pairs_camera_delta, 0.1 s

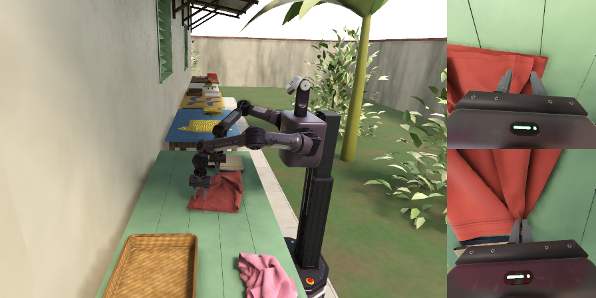R -41 150 1866, -3 94 35, -100 -3 0, 4. L -127 257 1488, -5 94 35, -100 -6 3, 40. Base. Camera 1625, 3 -94 -35

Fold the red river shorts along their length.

R: position x=+0 y=+1 z=+0 rotation rx=+0.0 ry=+0.0 rz=+0.0 grip=-4 | L: position x=+4 y=-1 z=+0 rotation rx=+0.0 ry=+0.4 rz=-1.1 grip=+1 | base forward=+0 left=+0 turn_left=+0.0
